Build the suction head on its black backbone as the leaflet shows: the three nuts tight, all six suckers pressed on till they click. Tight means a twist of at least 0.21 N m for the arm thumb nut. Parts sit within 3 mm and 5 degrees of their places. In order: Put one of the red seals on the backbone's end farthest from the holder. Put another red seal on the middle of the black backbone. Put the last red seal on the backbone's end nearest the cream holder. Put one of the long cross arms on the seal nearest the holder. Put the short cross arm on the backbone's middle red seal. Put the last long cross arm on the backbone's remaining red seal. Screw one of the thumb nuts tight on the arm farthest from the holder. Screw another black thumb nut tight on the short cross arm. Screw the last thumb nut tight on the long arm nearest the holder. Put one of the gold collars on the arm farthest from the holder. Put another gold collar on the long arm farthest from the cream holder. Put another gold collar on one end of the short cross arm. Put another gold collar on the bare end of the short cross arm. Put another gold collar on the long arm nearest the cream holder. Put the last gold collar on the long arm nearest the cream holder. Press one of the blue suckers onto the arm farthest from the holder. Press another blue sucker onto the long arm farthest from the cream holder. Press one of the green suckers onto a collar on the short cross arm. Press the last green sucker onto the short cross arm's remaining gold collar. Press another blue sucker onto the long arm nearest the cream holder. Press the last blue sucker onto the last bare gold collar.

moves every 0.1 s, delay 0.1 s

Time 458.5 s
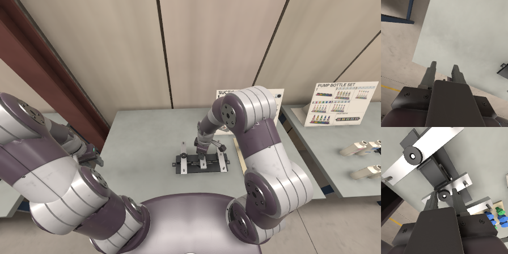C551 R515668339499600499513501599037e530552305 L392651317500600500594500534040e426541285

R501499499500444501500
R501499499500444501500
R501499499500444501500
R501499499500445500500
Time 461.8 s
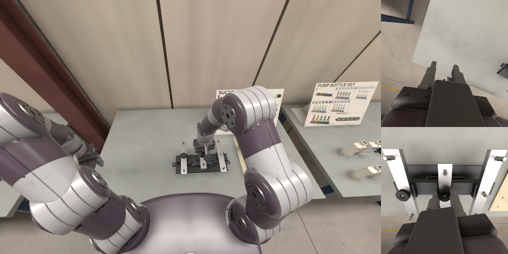C551 R515668339499600500600501503028e530552305 L392651317500600500594500534040e426541285

R501500499500556499500
R501500499500556499500
R501500499500555499500
R501500499499555499500
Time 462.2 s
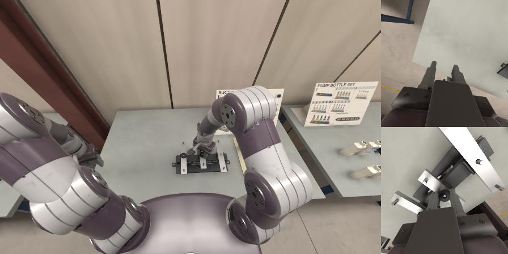C551 R515668339499600500570501428028e530552305 L392651317500600500594500534040e426541285

R501500499499556499500
R501500499499556500500
R501500499499556500500
R501500499499556499500
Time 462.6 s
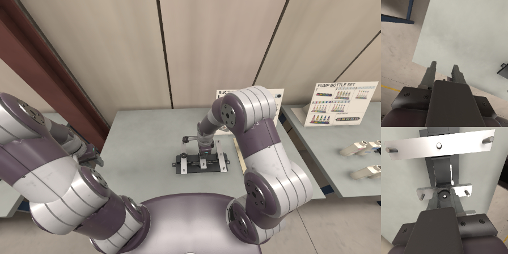C551 R515668339499600500483500401028e530552305 L392651317500600500594500534040e426541285

R501500499499556499500
R501500499500556500500
R501500499500552500514
R501500499500532500509
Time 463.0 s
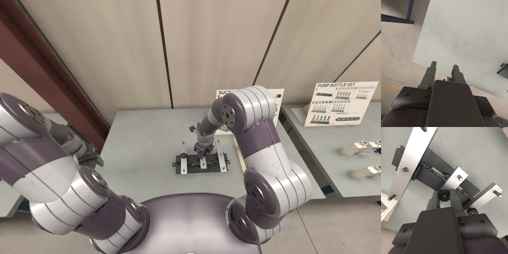C551 R515668339499600500423499436034e530552305 L392651317500600500594500534040e426541285

R501500499500512500500
hold
R501499500500496500500
R501499500500478500500
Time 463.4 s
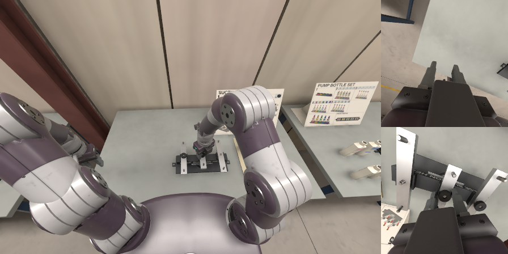C551 R515668339500600500418499443037e530552306 L392651317500600500594500534040e426541285

R501499499500459500500
R501499499500449501500
R501499499500448501500
R501499499500448501500
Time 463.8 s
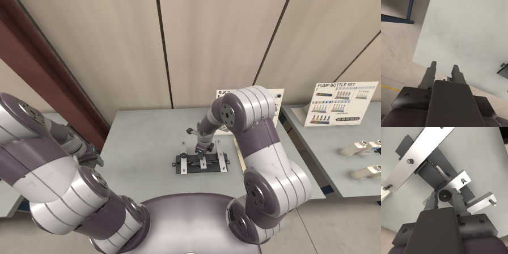C551 R515668339500600499472499404037e530552306 L392651317500600500594500534040e426541285

R501499499500448501500
R501500499500448501500
R501500499501448501500
R501499499501449501500
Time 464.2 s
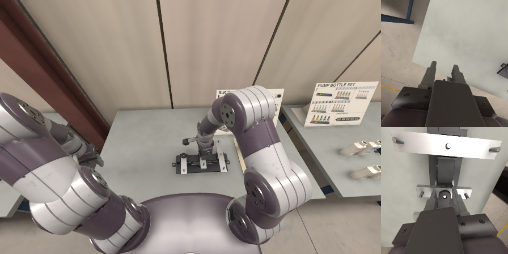C551 R515668339499600500548500412037e530552305 L392651317500600500594500534040e426541285

R501499499500449500500
R501499499500448500500
R501499499500448500500
R501499499500448500500
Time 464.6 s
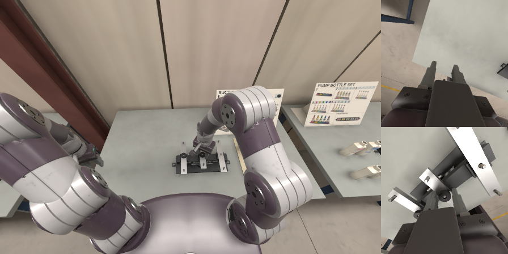C551 R515668339500600500595500470037e530552305 L392651317500600500594500534040e426541285

R501500499500448501500
R501500499500448501500
R501499499500448500500
R501499499500448500500
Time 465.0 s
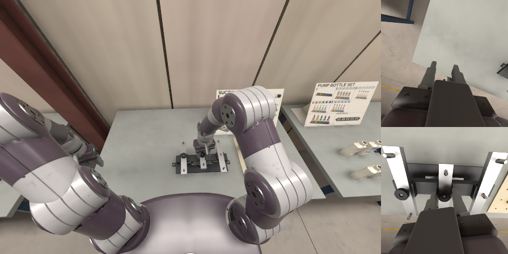C551 R515668339500600499584501555037e530552305 L392651317500600500594500534040e426541285

R501499499500448501500
R501500499500449501500
R501499499501449500500
R501499499501448500500
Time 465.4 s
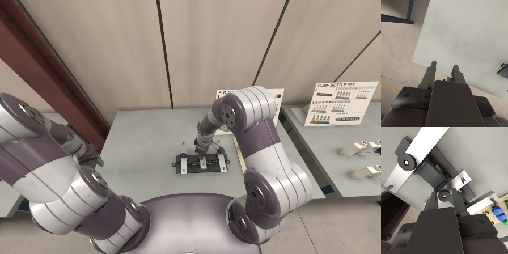C551 R515668339500600500531501595037e530552305 L392651317500600500594500534040e426541285

R501499499500451501500
R501500499500470501500
R501500500500490500500
hold
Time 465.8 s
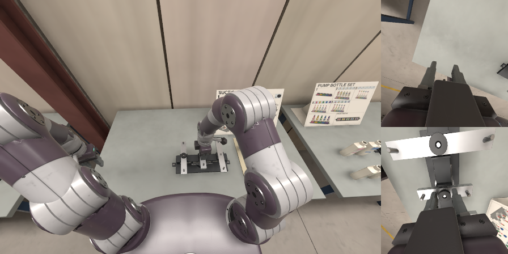C551 R515668339499600499485501599037e530552305 L392651317500600500594500534040e426541285

R501499499500500500479
hold
hold
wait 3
R501499499501522500500
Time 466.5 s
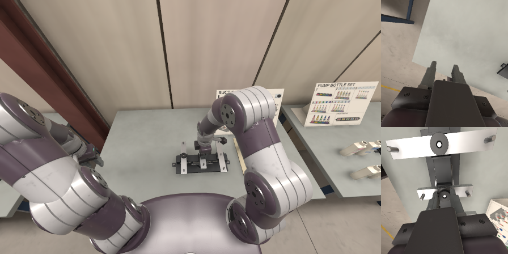C551 R515668339499600499485501599028e530552305 L392651317500600500594500534040e426541285

R501499499501544499500
R501499499500552499500
R501499500500552500500
R501499500500552500500
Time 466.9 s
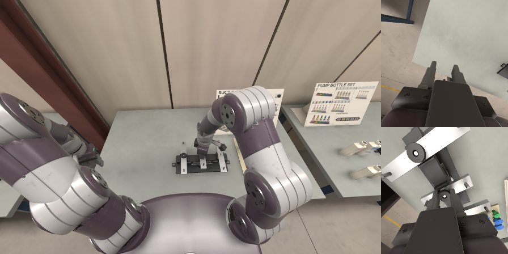C551 R515668339500600499545501589028e530552305 L392651317500600500594500534040e426541285

R501499500500552500500
R501499500500552499500
R501499500500552499500
R501499500500552499500
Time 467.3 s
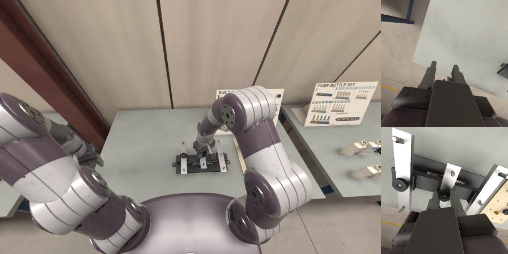C551 R515668339499600499597501523028e530552306 L392651317500600500594500534040e426541285

R501499500500550499500
R501499500500540499500
R501499500500529499500
R502499500500523499500
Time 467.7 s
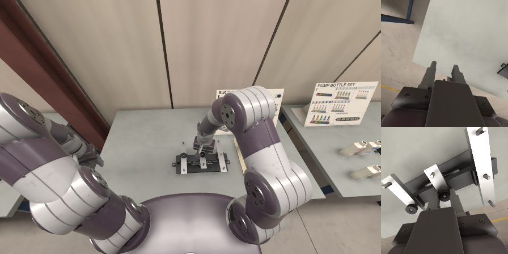C551 R515668339499600500593501463028e530552306 L392651317500600500594500534040e426541285

R502499500500522499500
R502499500500522499500
R502499500500522499500
R502499500500522499500
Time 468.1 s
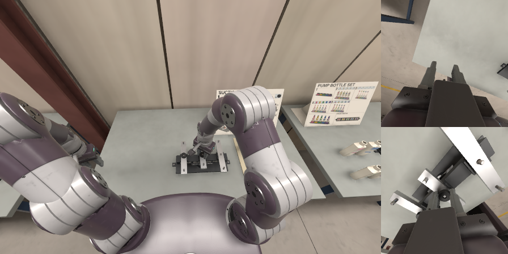C551 R515668339499600500579501438028e531552306 L392651317500600500594500534040e426541285

R502499500500522499500
R502499500500522499500
R502499500500522499500
R502499500500522500500
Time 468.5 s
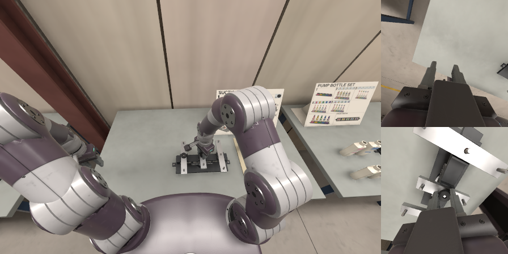C551 R515668339499600500555500416028e530552306 L392651317500600500594500534040e426541285

R502499500499522500500
R502499500499523500500
R502499500500522499500
R502499500500517499500
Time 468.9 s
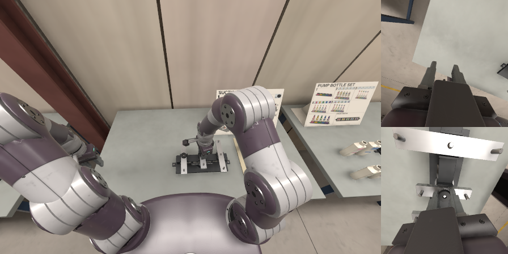C551 R515668339499600500526500403028e530552306 L392651317500600500594500534040e426541285

R501499499500493501500
R501499499500488501500
hold
hold
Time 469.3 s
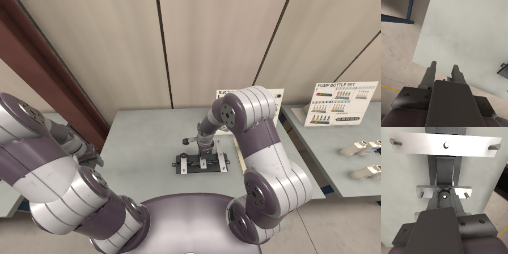C551 R515668339499600500527500404028e530552306 L392651317500600500594500534040e426541285

hold
R501500499500513500500
R501500499500526500500
R501500499500530500500
R501499499500525500500
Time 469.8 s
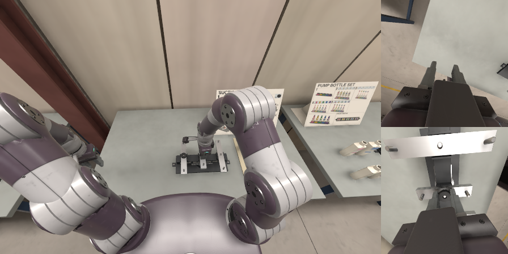C551 R515668339499600500505500400029e530552306 L392651317500600500594500534040e426541285

R501499499500515500500
hold
hold
R501499499500501500515
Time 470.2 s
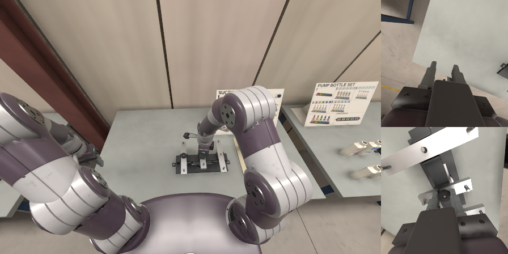C551 R515668339499600500487500401029e530552305 L392651317500600500594500534040e426541285

R501499499500501500510
hold
hold
R501499499
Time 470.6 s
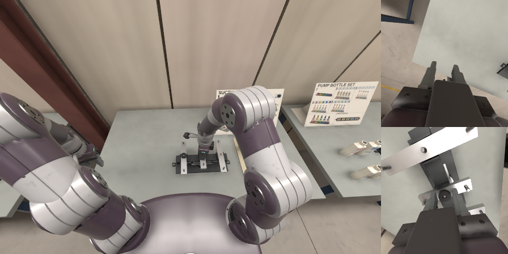C551 R515668339499600500486500401039e530552305 L392651317500600500594500534040e426541285

R501493499
R502486499500499500500
R508482498500493500500
R515483497500484500500
